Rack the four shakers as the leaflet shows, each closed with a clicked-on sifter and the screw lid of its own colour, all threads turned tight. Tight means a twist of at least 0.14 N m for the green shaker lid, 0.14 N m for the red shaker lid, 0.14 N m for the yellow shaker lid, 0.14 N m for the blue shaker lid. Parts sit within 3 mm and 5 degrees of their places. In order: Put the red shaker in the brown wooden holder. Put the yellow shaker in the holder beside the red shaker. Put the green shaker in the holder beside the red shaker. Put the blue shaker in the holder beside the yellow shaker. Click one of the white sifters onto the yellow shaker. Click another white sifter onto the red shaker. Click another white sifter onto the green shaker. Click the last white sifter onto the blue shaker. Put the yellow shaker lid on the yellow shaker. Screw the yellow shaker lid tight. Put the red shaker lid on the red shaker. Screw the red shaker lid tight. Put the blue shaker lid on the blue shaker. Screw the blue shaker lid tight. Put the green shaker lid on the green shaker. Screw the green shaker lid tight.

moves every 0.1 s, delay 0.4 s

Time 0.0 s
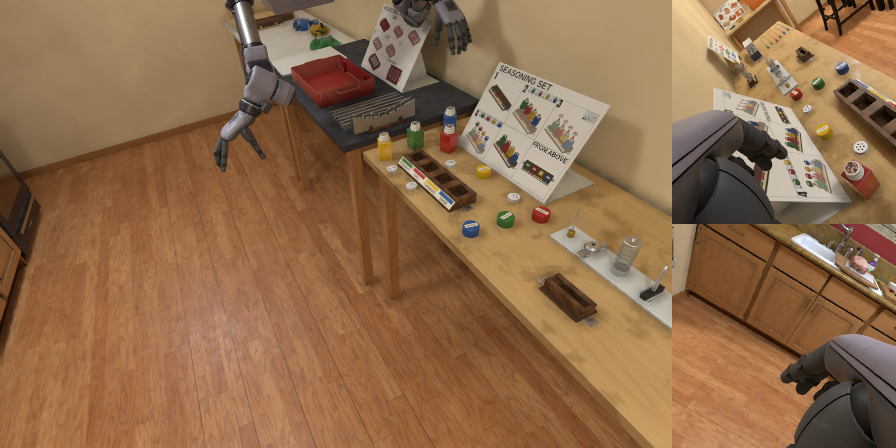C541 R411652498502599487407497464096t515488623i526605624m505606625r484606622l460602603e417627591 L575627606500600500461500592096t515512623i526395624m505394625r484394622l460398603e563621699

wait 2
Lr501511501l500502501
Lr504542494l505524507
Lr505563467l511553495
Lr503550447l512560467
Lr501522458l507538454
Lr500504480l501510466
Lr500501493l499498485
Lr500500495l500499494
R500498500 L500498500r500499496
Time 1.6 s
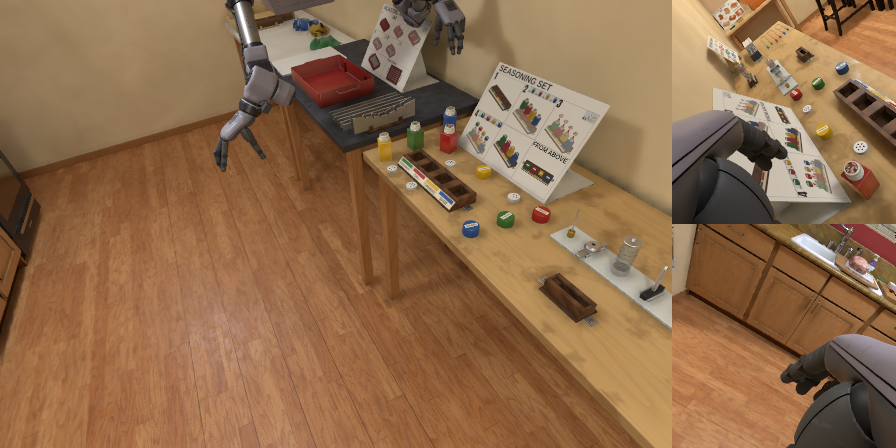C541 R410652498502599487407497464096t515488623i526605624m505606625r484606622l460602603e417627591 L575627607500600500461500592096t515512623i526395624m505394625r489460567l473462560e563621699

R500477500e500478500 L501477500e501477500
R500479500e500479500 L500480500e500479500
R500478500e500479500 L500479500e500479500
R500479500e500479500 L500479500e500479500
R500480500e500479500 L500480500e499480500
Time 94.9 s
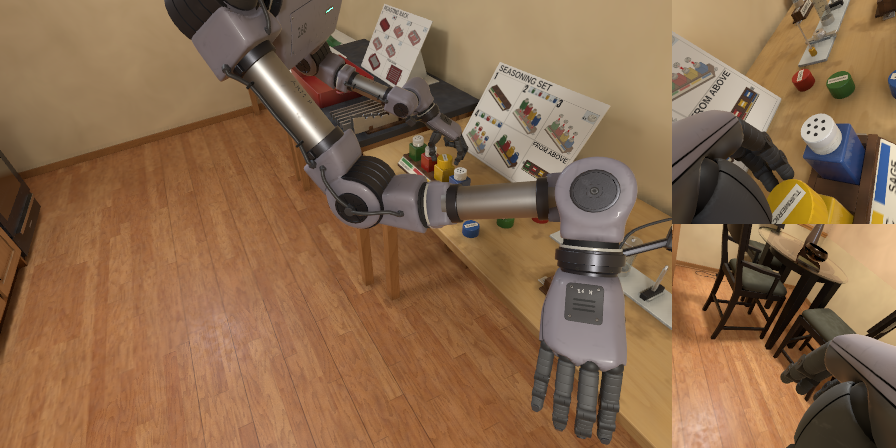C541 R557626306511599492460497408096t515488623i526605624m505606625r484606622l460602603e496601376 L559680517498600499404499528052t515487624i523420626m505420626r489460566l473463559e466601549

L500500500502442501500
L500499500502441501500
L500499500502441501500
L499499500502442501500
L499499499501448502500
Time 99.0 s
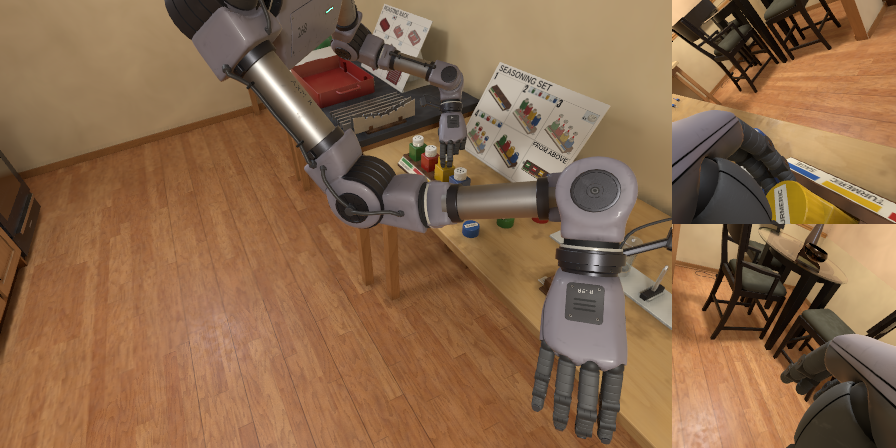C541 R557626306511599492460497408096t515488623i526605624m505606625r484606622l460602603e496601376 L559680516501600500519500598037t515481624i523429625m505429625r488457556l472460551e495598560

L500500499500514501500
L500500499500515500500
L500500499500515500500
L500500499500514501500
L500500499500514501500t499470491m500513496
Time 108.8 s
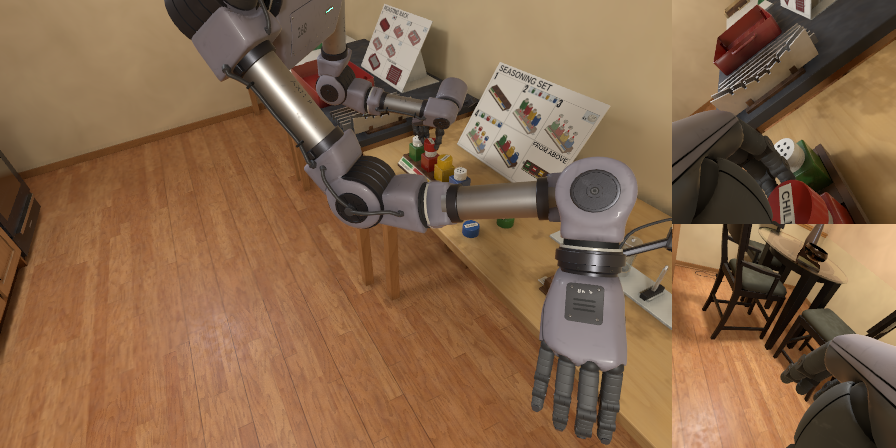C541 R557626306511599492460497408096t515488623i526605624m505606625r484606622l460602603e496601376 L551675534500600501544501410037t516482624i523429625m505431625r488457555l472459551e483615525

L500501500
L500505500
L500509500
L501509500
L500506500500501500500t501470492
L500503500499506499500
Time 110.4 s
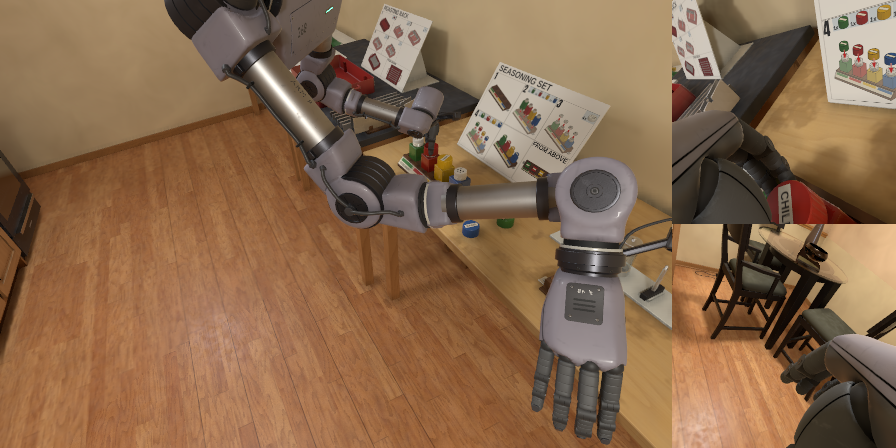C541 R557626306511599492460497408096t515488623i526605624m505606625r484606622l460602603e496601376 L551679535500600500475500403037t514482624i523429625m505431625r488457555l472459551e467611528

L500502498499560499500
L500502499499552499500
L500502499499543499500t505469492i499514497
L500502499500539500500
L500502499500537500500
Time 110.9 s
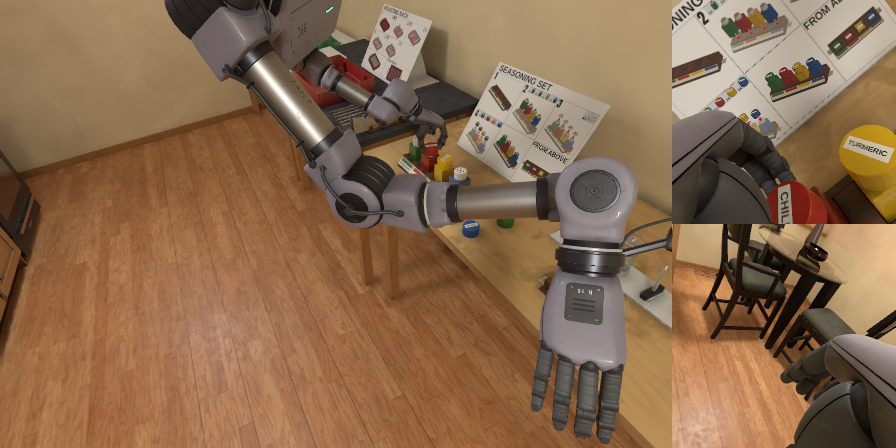C541 R557626306511599492460497408096t515488623i526605624m505606625r484606622l460602603e496601376 L552679535500600500402500479037t514482624i523429625m505431625r488457555l472459551e458595552

L500502499500538500500
L499502499500537500500
L499502499500538501500
L499502498499541501500
L499502498499544501500
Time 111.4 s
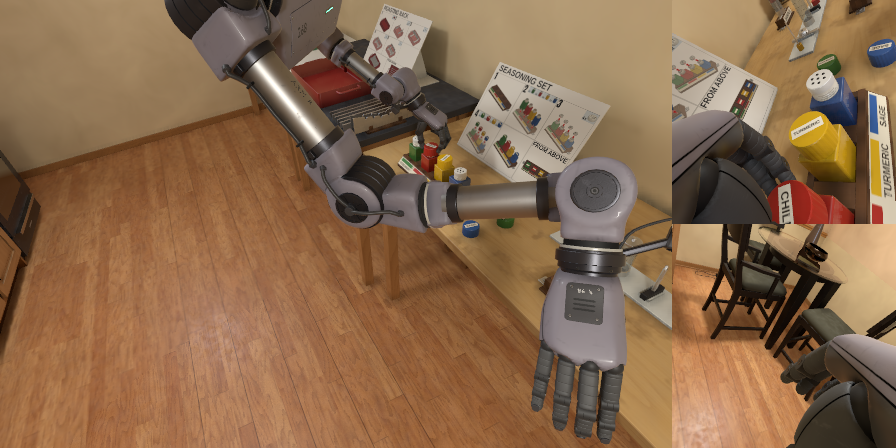C541 R557626306511599492460497408096t515488623i526605624m505606625r484606622l460602603e496601376 L552679534500600500417500556037t516482624i523429625m505431625r488457555l472459551e471584571

L499502498499549500500t501470491i499515496
L498502498500557500500
L498502498500560501500
L498502499500562501500
L499502499500561501500
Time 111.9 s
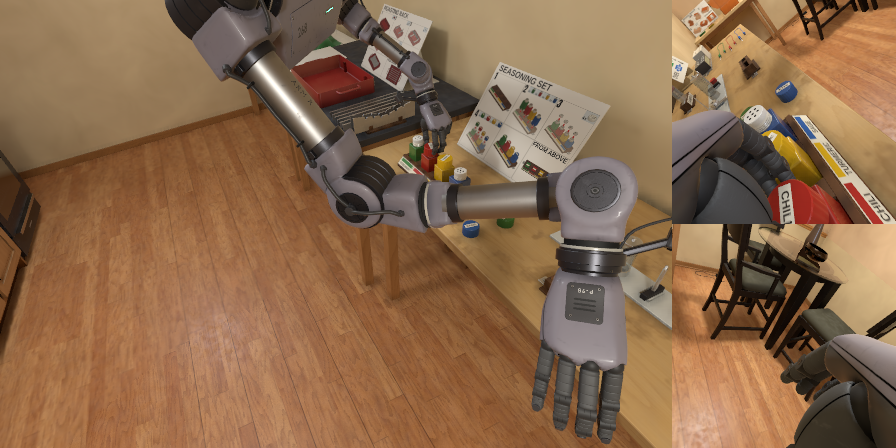C541 R557626306511599492460497408096t515488623i526605624m505606625r484606622l460602603e496601376 L552679534501600500473500596037t516482624i523429625m505431625r488457555l472459551e491577579

L499502500501562500500
L499502499501554501500
L499502499501542501500
L500501499501526501500
L500501499501511500500
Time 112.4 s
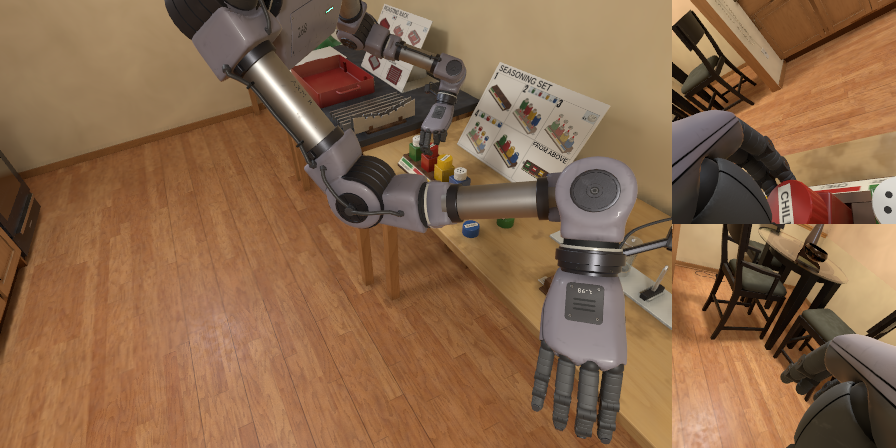C541 R557626306511599492460497408096t515488623i526605624m505606625r484606622l460602603e496601376 L551680534501600499571500571037t515482624i523429625m505431625r488457555l472459551e500595563

L500501499501503500500
hold
L500502499t502473494i499513497m500513496
Lt500487498i500506499m500506498
L500501499500499500500t500501500i500499500m500501500
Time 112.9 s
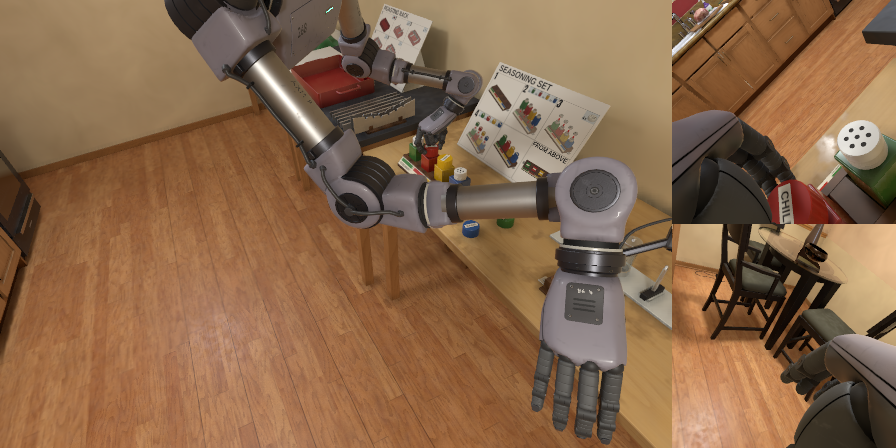C541 R557626306511599492460497408096t515488623i526605624m505606625r484606622l460602603e496601376 L551680534500600499599500515037t515482624i523429625m505431625r488457555l472459551e501607547

L500502499500496500500m500499500
L500502499500494500500
L500501499500488500500t500500499i500499500m500499500
L500500500500481500500t500501500i500498500m500498500
L500500501499468500500t500505500i501494500m500494500r500501502l500501501
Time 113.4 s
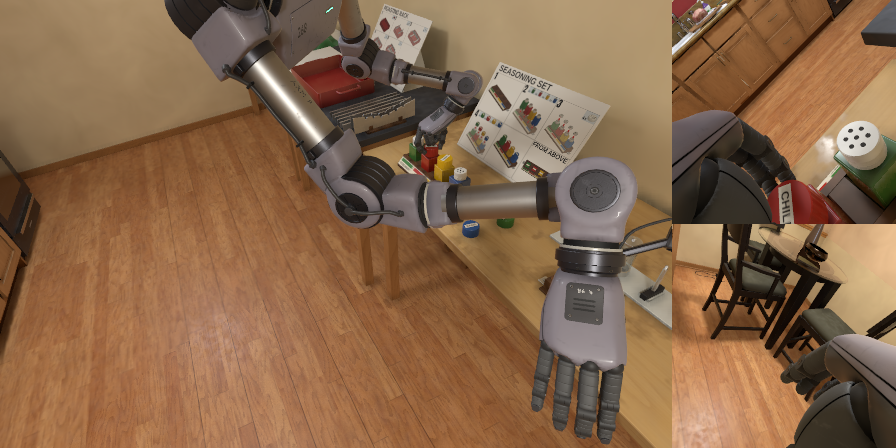C541 R557626306511599492460497408096t515488623i526605624m505606625r484606622l460602603e496601376 L551680534500600500599500515040t515483624i523428625m505430626r488457555l472459551e501607547

L500500501499454500500t500506501i501494500m500491500r500501505l501502505
L501499501499445500500t500504500r500501505l501503505
L501499500499443500500t500499500r500501505l501502506
L500499500499443500500t500497500r500501505l500501504
L500499501499443500500r500501505l500500503
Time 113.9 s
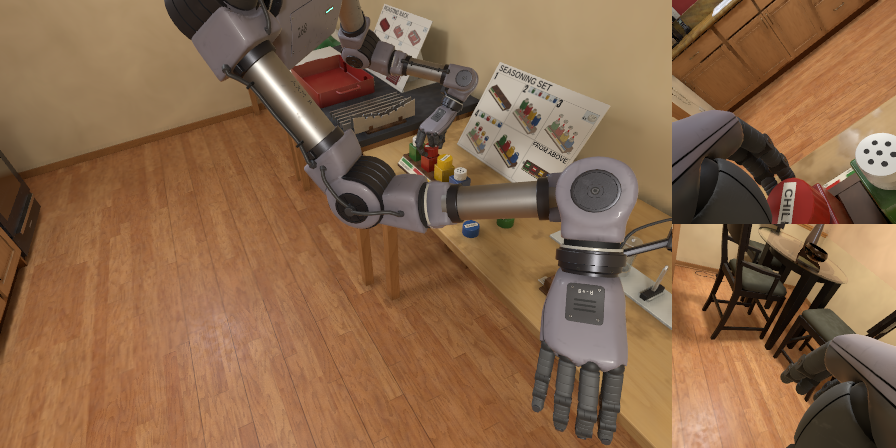C541 R557626306511599492460497408096t515488623i526605624m505606625r484606622l460602603e496601376 L551680533501600500586500551048t515487624i523423625m505425626r488458556l472460551e502603554

L500499501499445499500
L500500500499447499500t500499500l500500501
L499500500499450499500
L500500499499456499500
L500499499499462499500
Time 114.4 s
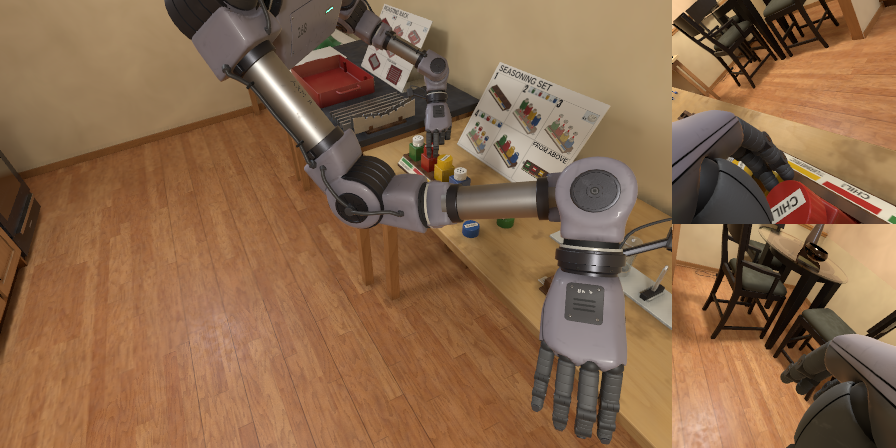C541 R557626306511599492460497408096t515488623i526605624m505606625r484606622l460602603e496601376 L551680534499600501502499600052t515487624i523420625m505420626r489459565l473463559e496583575

L500499499499463499500
L500500499500464499500
L500500499500463499500
L500500499501461499500
L500500500501459499500
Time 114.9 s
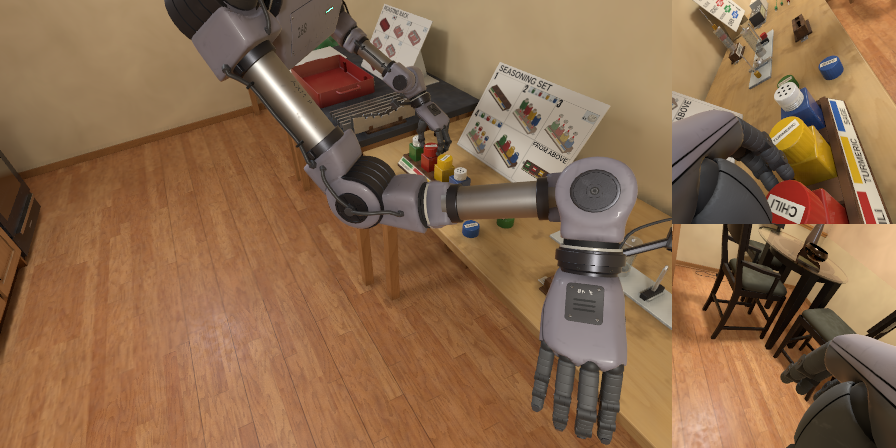C541 R557626306511599492460497408096t515488623i526605624m505606625r484606622l460602603e496601376 L552680534499600500429500571051t515486624i523420625m505420626r489460566l473463559e479580576

L500501500501456499500
L500501500501451499500
L500500500501445499500
L500499500500443499500
L500499500500443500500
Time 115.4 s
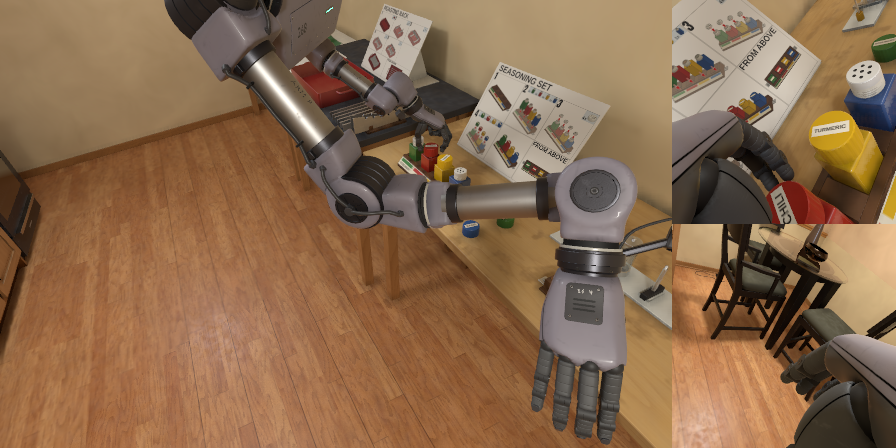C541 R557626306511599492460497408096t515488623i526605624m505606625r484606622l460602603e496601376 L551680534499600499400499509051t515486624i523420625m505420626r489460566l473463559e462590561

L500500500501443501500
L500500499501443501500
L500500499501450501500
L500499500501460501500
L499499500501475501500
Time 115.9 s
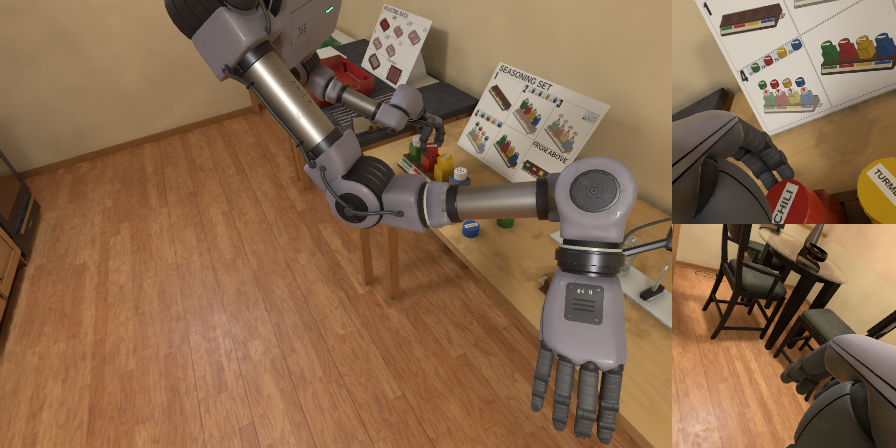C541 R557626306511599492460497408096t515488623i526605624m505606625r484606622l460602603e496601376 L551680535501600498437499422051t515486624i523420625m505420626r489460566l473463559e459604538

hold
hold
hold
Lt500499500i500501500m500502500
L500500500500502501500t500495500i500505500m500505500
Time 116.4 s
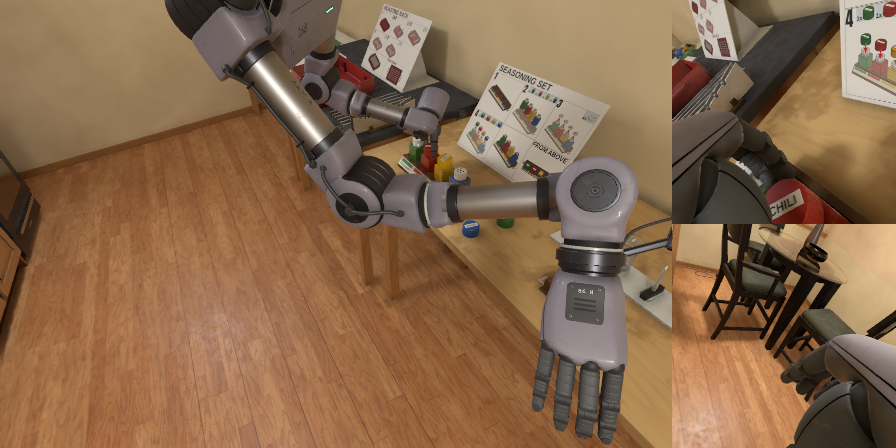C541 R557626306511599492460497408096t515488623i526605624m505606625r484606622l460602603e496601376 L551680534501600499501499400051t515486624i523420625m505420626r489460566l473463559e472613526

L500500500500503500500m500506500
L500500500500505500500t500495500i500505500m500506500
L500500500500508500500t500496500i500505500m500506500
L500500500500512500500t500501500i500502500m500503500
L500500500500521500500t500490498i500504499m500505498r500500499l500500499
L501501500500532500500t501479495i499509498m500509496r500500497l500500498
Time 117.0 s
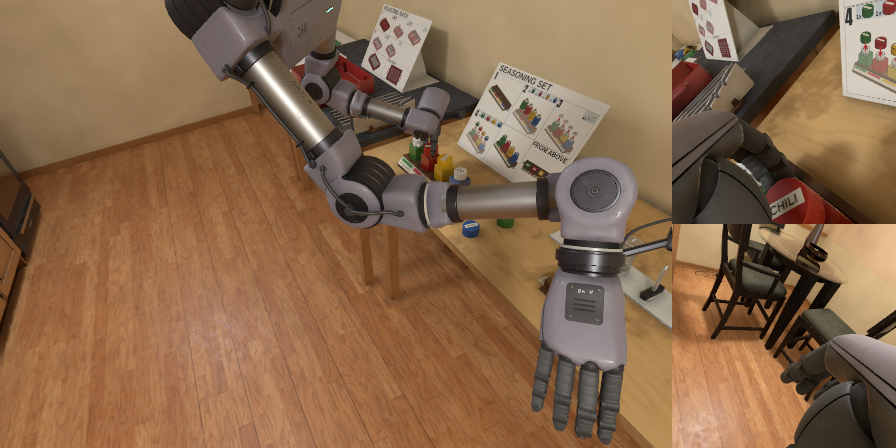C541 R557626306511599492460497408096t515488623i526605624m505606625r484606622l460602603e496601376 L551680534501600499499499400044t515483624i523424625m505424626r489460566l473463559e472613525

L501501500500545499500t502470492i499513497m500513495l500500497
L501500500500555499500t502472492r500500497
L500500500500560499500t503472493i499514497m500515496r500500497l500500498
L501500500500561499500l500500498
L501500499499560499500t503472492i499514497r500500497l500500498
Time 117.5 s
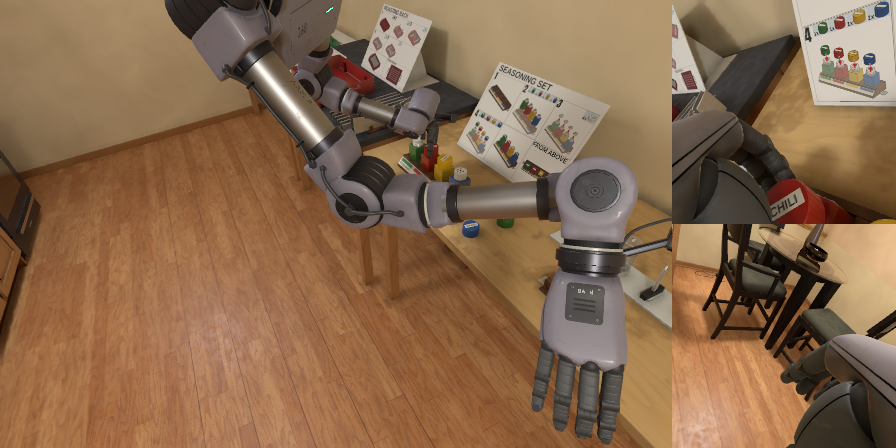C541 R557626306511599492460497408096t515488623i526605624m505606625r484606622l460602603e496601376 L551680534500600499467499405038t515481624i523427625m505428625r489459564l473463558e466610529

L500500499499559499500
L500500499499550499500m500514495r500499497l500499498
L501500500499542499500
L501500499499539500500
L501500500499538500500r500499499l500499498
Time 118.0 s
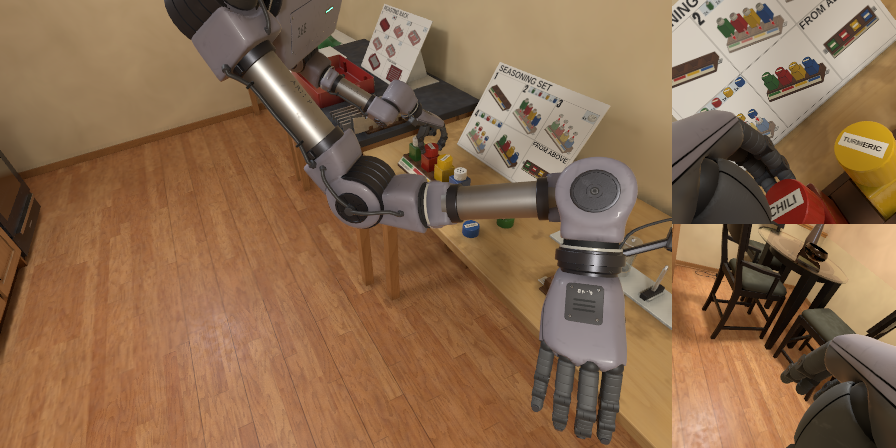C541 R557626306511599492460497408096t515488623i526605624m505606625r484606622l460602603e496601376 L551680534499600500402500480037t514480624i523428625m505428625r489459560l473463555e458596552

L501500499500537500500
L500500499500537500500
L500500499500539501500
L500500499499541501500t504471492r500499499l500499499
L500500498499544501500
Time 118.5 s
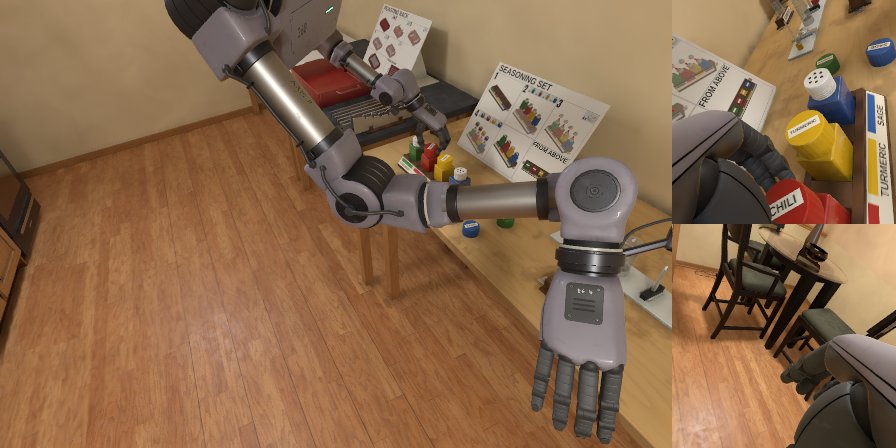C541 R557626306511599492460497408096t515488623i526605624m505606625r484606622l460602603e496601376 L551680534500600500417500556037t515480624i523428625m505428625r488458557l473461552e470584570

L500500498499550501500
L500500498499557501500
L499500499500559501500
L499500499500562501500
L499500499501562501500
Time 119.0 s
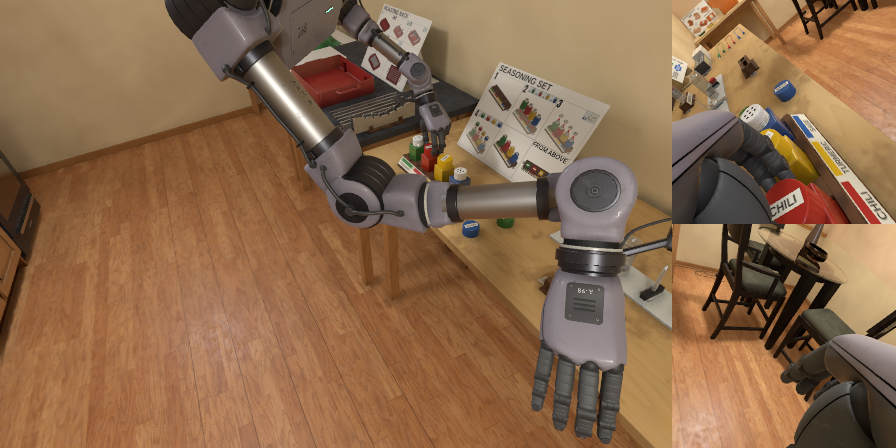C541 R557626306511599492460497408096t515488623i526605624m505606625r484606622l460602603e496601376 L551680534501600501474500597037t515480624i523428625m505429625r488457556l472460551e490578578

L500500499501561501500
L500500500501552501500
L500500500502542501500
L500500500502527501500
hold
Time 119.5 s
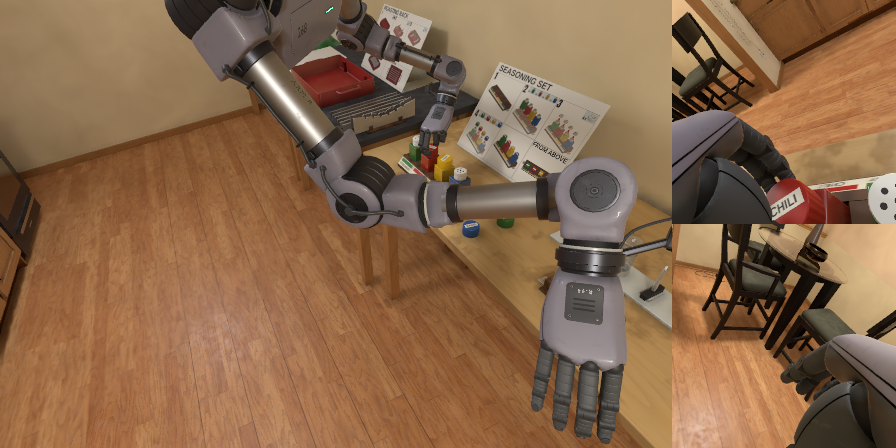C541 R557626306511599492460497408096t515488623i526605624m505606625r484606622l460602603e496601376 L551680534502600499572499570037t516480624i523428625m505429625r488457556l472460550e500595563

Lt501471492
hold
Lt501474493i499512497m500512496
Lt501488498i500506499m500506498
L499500500500499500500t501500500i500499500m500501500
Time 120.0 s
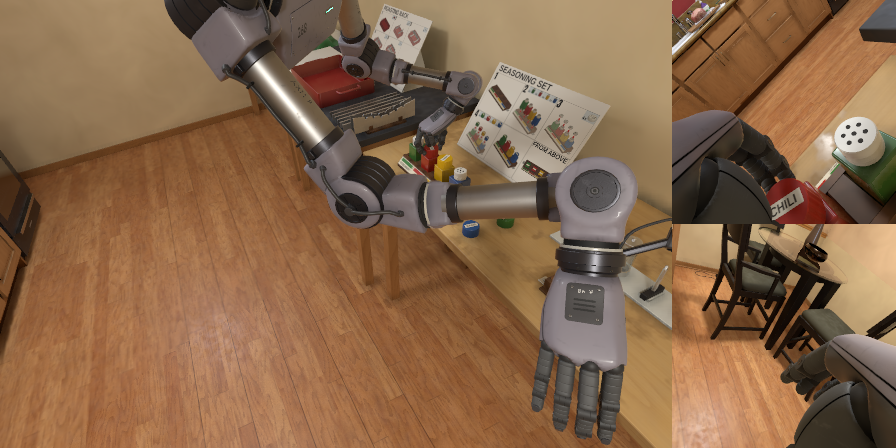C541 R557626306511599492460497408096t515488623i526605624m505606625r484606622l460602603e496601376 L551680534501600498599499514037t516480624i523428625m505429625r488457556l472460550e502607547

L499500500500496500500t501501500m500499500
L500500500500494500500i500499500
L500500500500488500500t501500500i500499500m500499500
L500500500500481500500t500501500i500498500m500498500
L500500500500466500500t500505500i501494500m500494500r500501502l500501501
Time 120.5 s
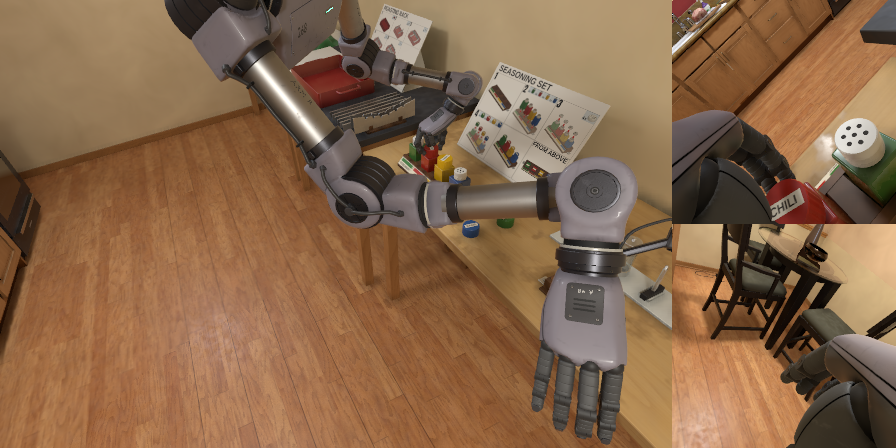C541 R557626306511599492460497408096t515488623i526605624m505606625r484606622l460602603e496601376 L551680534501600499599500515040t516482624i523427625m505428626r488457556l472460550e502607547

L500500500499451500500t499505500i501494500m500494500r500501505l500501504
L500499501499441501500t499503500i500497500r500501505l501503505
L500499501499440501500r500501505l501502505
L501500500499437500500t500499500r500501505l500501505
L501500500499438499500r500501504
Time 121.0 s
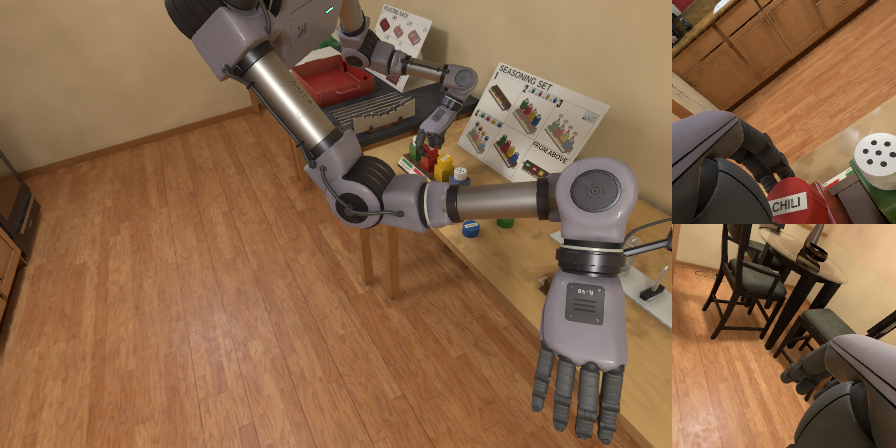C541 R557626306511599492460497408096t515488623i526605624m505606625r484606622l460602603e496601376 L551681533501600500585499553048t516485624i523422625m505423626r488457557l472461551e502602554

L500500500499442499500r500501503
L500500500499450499500l500500501
L500500500499455499500
L500500500499458499500
L500500500499461499500
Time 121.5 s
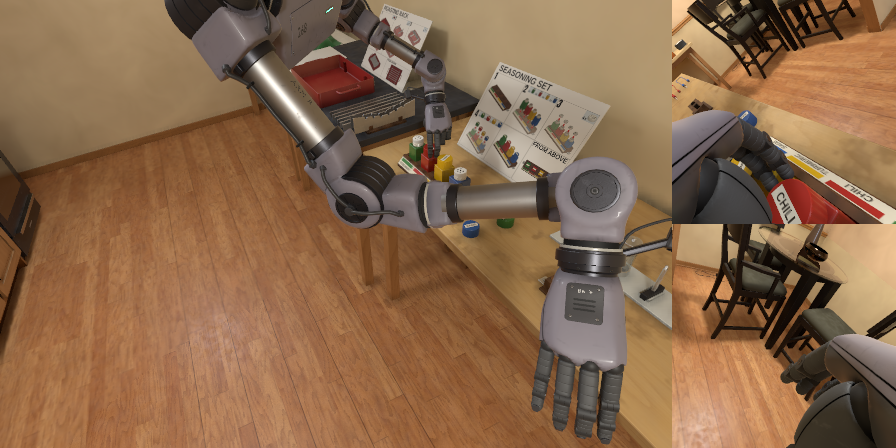C541 R557626306511599492460497408096t515488623i526605624m505606625r484606622l460602603e496601376 L551680534500600501492499600051t515486624i523420625m505421626r489459565l473463558e494582575

L501499499500462499500
L500499499500462498500
L499500500501462498500
L499501500501461499500
L500501499501458500500
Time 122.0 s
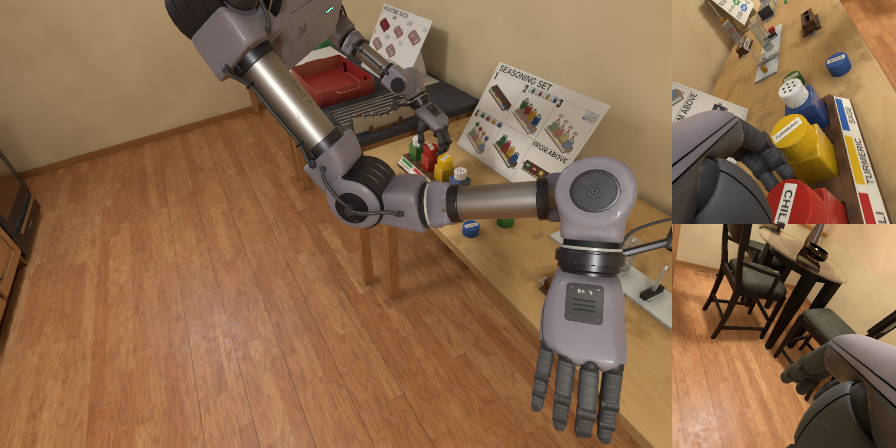C541 R557626306511599492460497408096t515488623i526605624m505606625r484606622l460602603e496601376 L552680534499600499425500566051t515486624i523420625m505421626r489460566l473463559e477581575

L501501500500448500500
L500500500501441499500
L500500500501437499500
L500500500501437500500
L500500501501438501500
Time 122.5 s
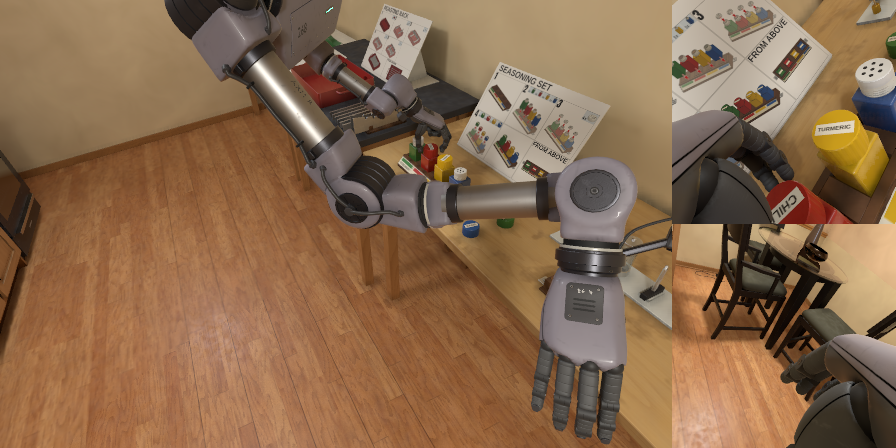C541 R557626306511599492460497408096t515488623i526605624m505606625r484606622l460602603e496601376 L551680534499600499400499500051t515486624i523420625m505420626r489460566l473463559e461591559

L500499500501444501500
L500499499501454501500
L499500500502468501500
L499500500501484501500
hold
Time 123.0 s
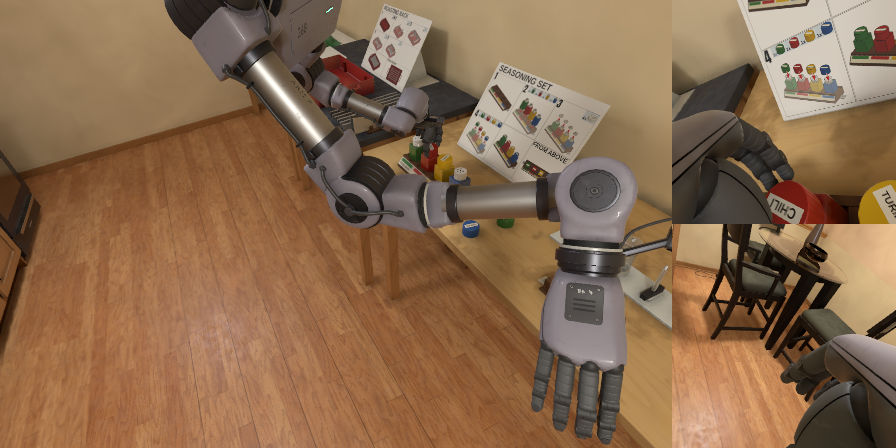C541 R557626306511599492460497408096t515488623i526605624m505606625r484606622l460602603e496601376 L551680534501600498455499411051t515486624i523420625m505420626r489460566l473463559e462607534

hold
hold
L500500500501501500500t500497500i500503500m500504500
L500500500501502500500t500495500i500505500m500505500
L500500500500503500500t500495500m500506500
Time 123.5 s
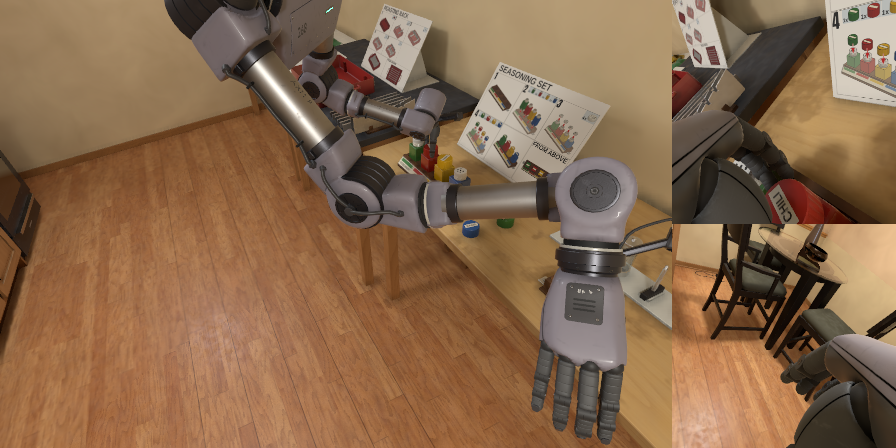C541 R557626306511599492460497408096t515488623i526605624m505606625r484606622l460602603e496601376 L551680534501600499492499400051t515486624i523420625m505420626r489460566l473463559e471613526

L500500500500505500500t500495500i500505500m500506500
L500500500500508500500t500496500i500505500m500506500
L500500500500512500500t500501500i500505500m500500499
L500500500500521500500t500495499i500502499m500504498
L500500500500532500500t500483496i500506498m500508497r500500498l500499498
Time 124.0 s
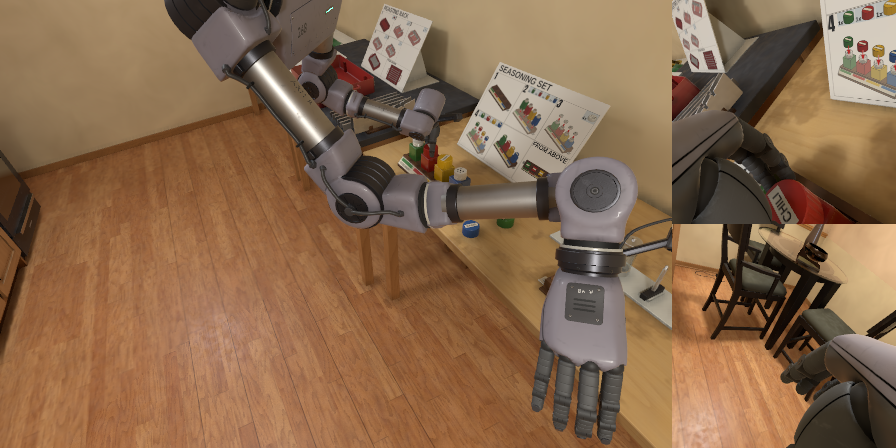C541 R557626306511599492460497408096t515488623i526605624m505606625r484606622l460602603e496601376 L551680534501600500489500401042t515482624i523425625m505426626r489460566l473463559e470613526

L500500500500545500500t501472493i499511497m500513496r500500497l500500497
L501500500500555499500t502471492i499513497m500515495
L500500500500560499500i499514497r500500497l500500498
L500500500499559499500r500500497l500500498
L501500500499557499500l500500498
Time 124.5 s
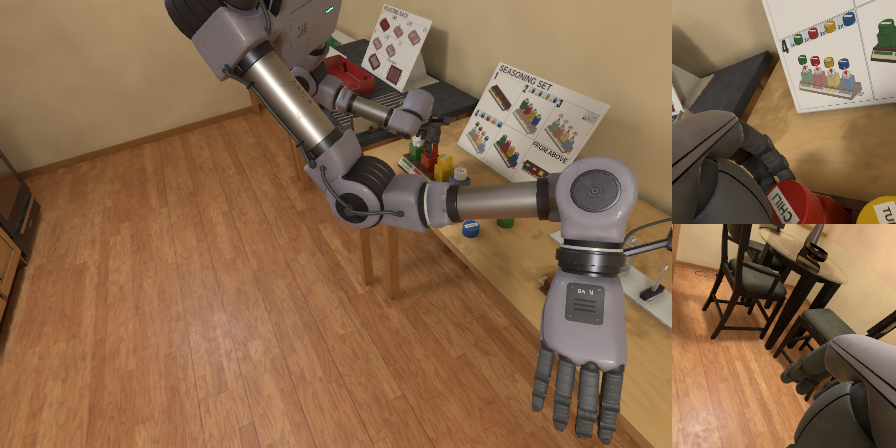C541 R557626306511599492460497408096t515488623i526605624m505606625r484606622l460602603e496601376 L551680534500600500452500412038t515480624i523427625m505427625r489460565l473462558e464609530

L501499500499553499500r500499497l500500498
L501499500500547499500
L501500500500542499500m500514496r500499497l500499498
L501500499499538500500
L501500500499537500500
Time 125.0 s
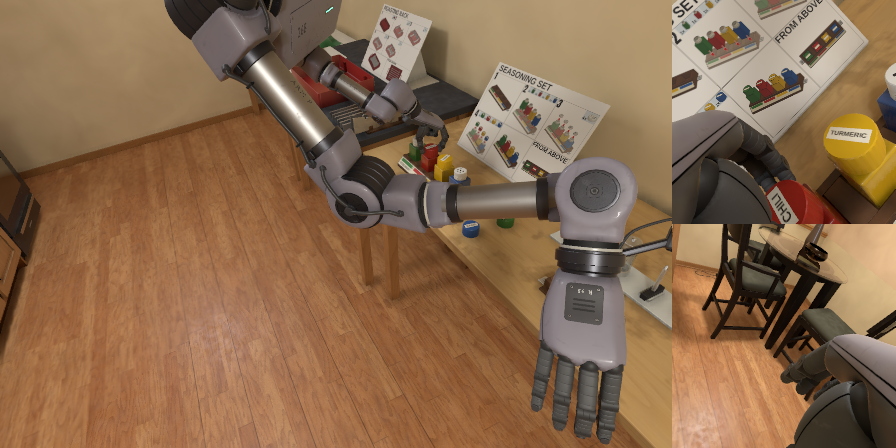C541 R557626306511599492460497408096t515488623i526605624m505606625r484606622l460602603e496601376 L551681534500600500400500496037t515480624i523429625m505428625r489460560l473463554e458595553

L501500500500537500500r500499499l500499499
L501500499500536500500
L501500499500538501500
L501500499500542501500
L501500499499547501500l500499499
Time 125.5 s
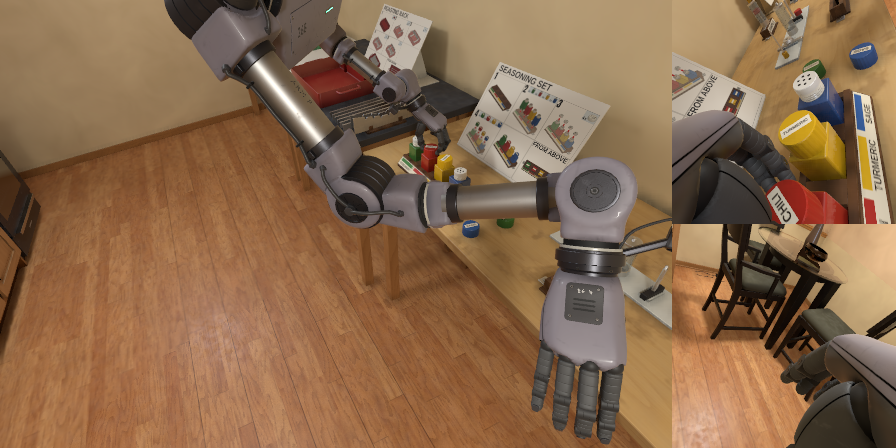C541 R557626306511599492460497408096t515488623i526605624m505606625r484606622l460602603e496601376 L551681534501600500423501563037t515480624i523428625m505428625r488458557l473462552e471584570

L500500498499553500500
L500500498499557500500
L500500498499550501500
L501500499500533502500
L500500500500520501500
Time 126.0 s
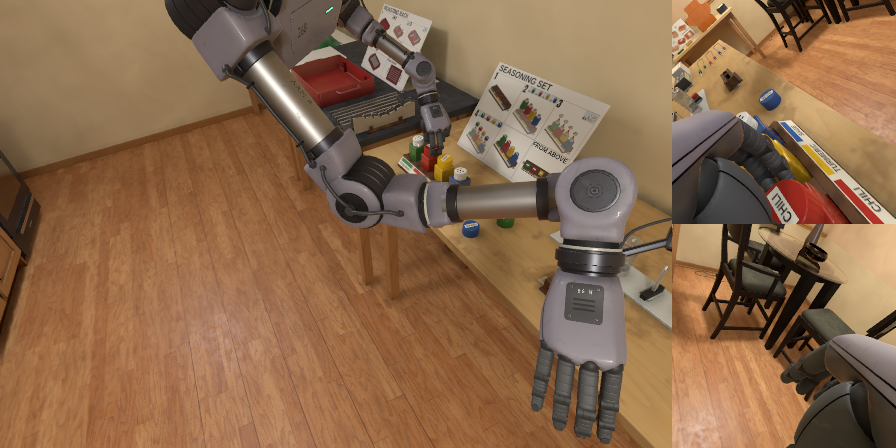C541 R557626306511599492460497408096t515488623i526605624m505606625r484606622l460602603e496601376 L551681534501600501487500599037t516480624i523428625m505428625r488457556l472460551e491579578

L500500499500516501500
L500500499500515501500
L500500499500514501500
L500500499500513500500t498471492
L500500500500500500500
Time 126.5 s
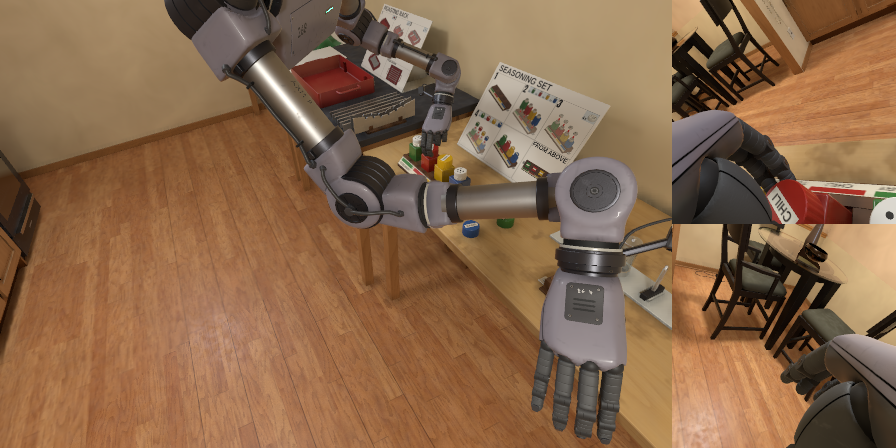C541 R557626306511599492460497408096t515488623i526605624m505606625r484606622l460602603e496601376 L551681534501600499551500586037t516480624i523428625m505428625r488457556l472460551e499590569

Lt494471492m500512496
hold
hold
hold
L500499499t497475493i499512497m500511496
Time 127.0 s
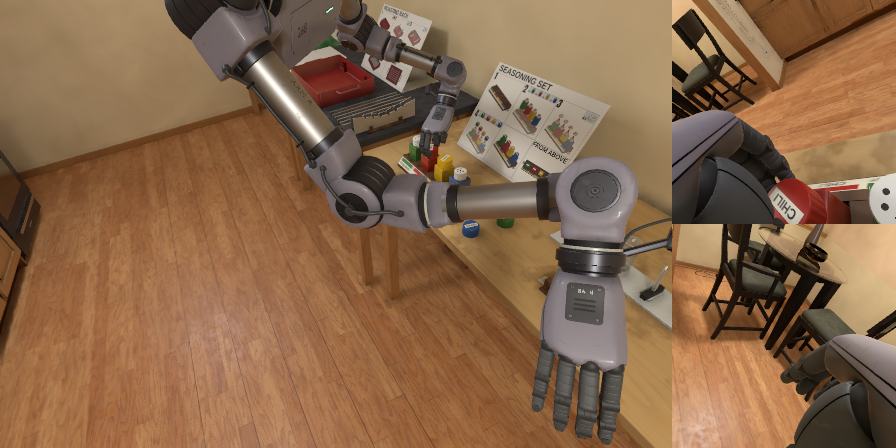C541 R557626306511599492460497408096t515488623i526605624m505606625r484606622l460602603e496601376 L551681534501600499560500580036t520480624i523428625m505430625r488457556l472460551e500594565

Lt497488498i500505499m500505498
Lt499500500i500499500m500500501
Lt500501500m500499500
L500499500
Lt499500500i500499500m500499499
L500499500500500500500t499501500i500498500m500498500
Lt499504500i501494500m500493500r500501501l500501501
L500500500t497508499i501491500m500490499r500501505l500501504
L501494499500498500500t497510499i501489500m500489499r500502506l501502506
L502481497500495500500t497508500i501492500m500491500r500502506l501502506
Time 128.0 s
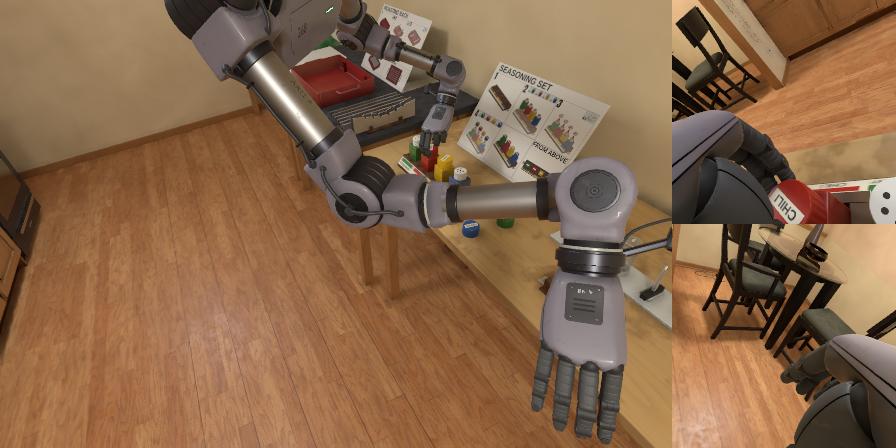C541 R557626306511599492460497408096t515488623i526605624m505606625r484606622l460602603e496601376 L551680534501600499560500580042t519483625i523426625m505427625r488457556l472460551e500593566

L508471490501491498500t498504500r500501505l500501504
L517470477502487494500m500498500l500500503
L524478464501485489500r500500502
L528489457499484484500
L530497456497483483500
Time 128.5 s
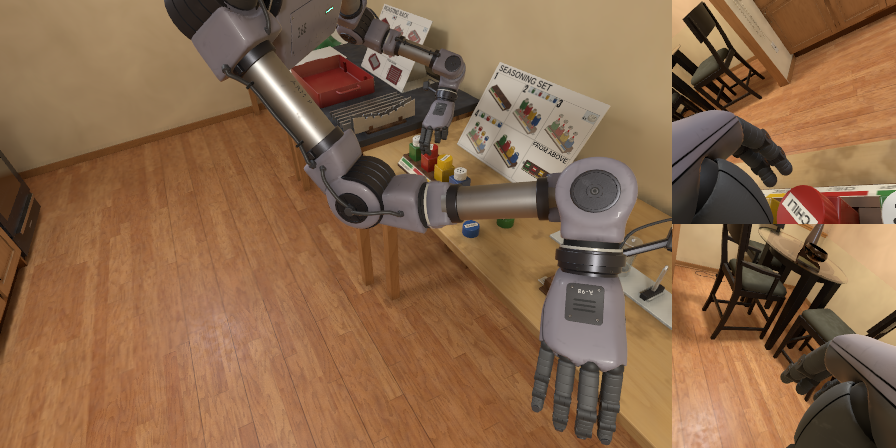C541 R557626306511599492460497408096t515488623i526605624m505606625r484606622l460602603e496601376 L552675533501600500556500583065t516494624i524413625m505413625r489460563l473463557e500590569

L531500456494483486500
L533500456492483490500
L534500456491483494500
L534500456492483500500
L534500456493484505500
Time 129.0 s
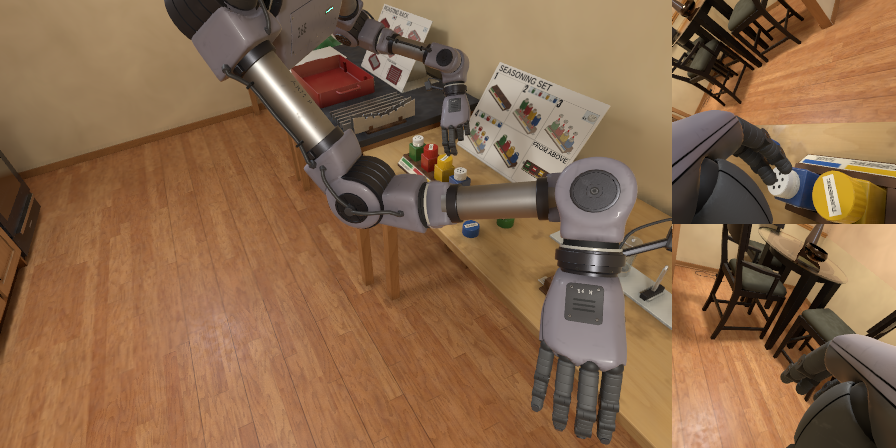C541 R557626306511599492460497408096t515488623i526605624m505606625r484606622l460602603e496601376 L566667514523597502530491595066t515494624i524413625m505413625r489460566l473462559e497591568

L535501456495485510500
L537502455498485515500
L534503459500489517500
L529506464502494515500
L520507475503499510500
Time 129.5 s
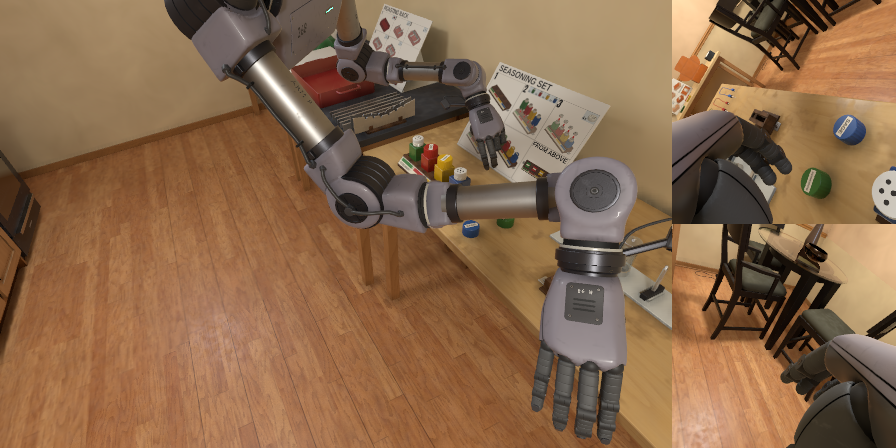C541 R557626306511599492460497408096t515488623i526605624m505606625r484606622l460602603e496601376 L584667491524597496500504600066t515494624i524413625m505413625r489460566l473462559e498609544

L509504487502500505500
hold
hold
hold
B497500497
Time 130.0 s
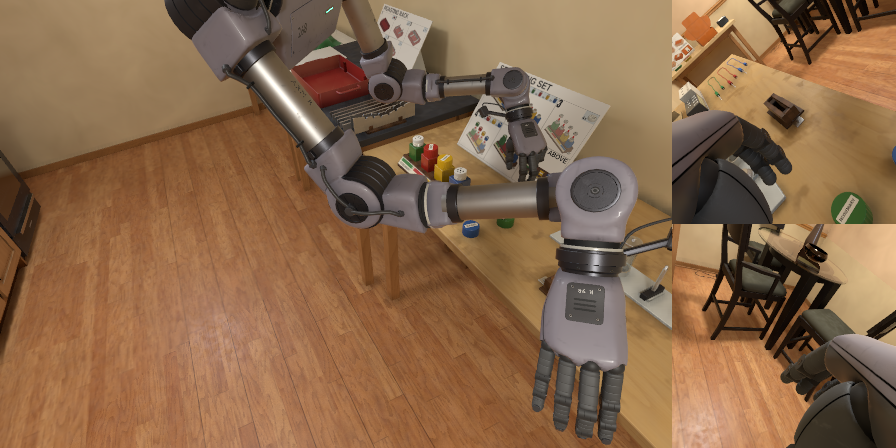C541 R557626306511599492460496408096t515488623i526605624m505606625r484606622l460602603e496601376 L597670473500600500487500599066t515494624i524413625m505413625r489460566l473462559e518614515

B487502486
B471505470
B456507456
B447509447
B443510442
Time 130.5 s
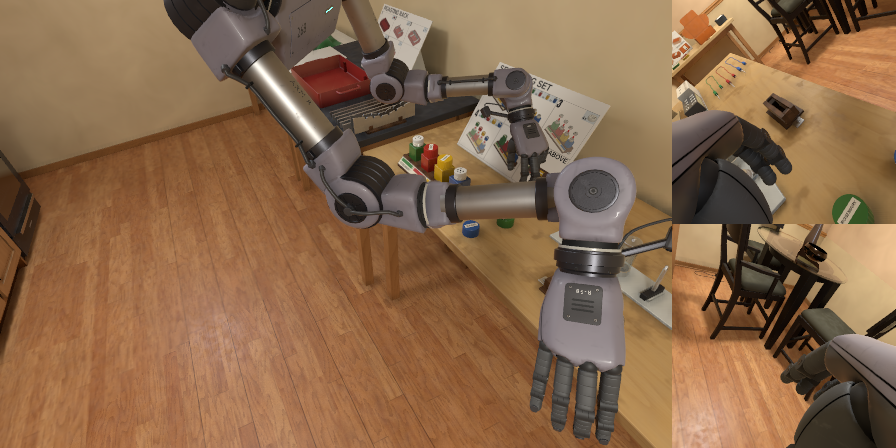C541 R555626306511599492460497409096t515488623i526605624m505606625r484606622l460602603e495601376 L597670472500600500487500599066t515494624i524413625m505413625r489460566l473462559e519614514

B446510444
B453508451
B465506463
B482503481
hold
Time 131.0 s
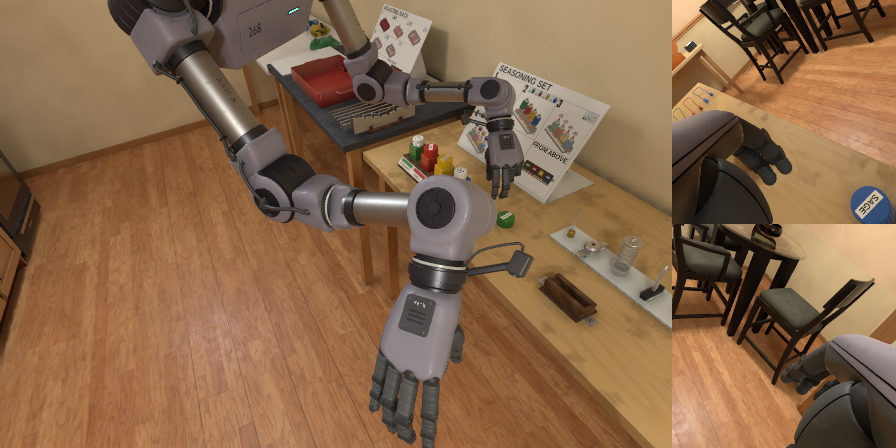C541 R507626306509599490444497417096t515488623i526605624m505606625r484606622l460602603e463601385 L576670463500600500504500600066t515494624i524413625m505413625r489460566l473462559e508614517

hold
hold
hold
hold
L500502500
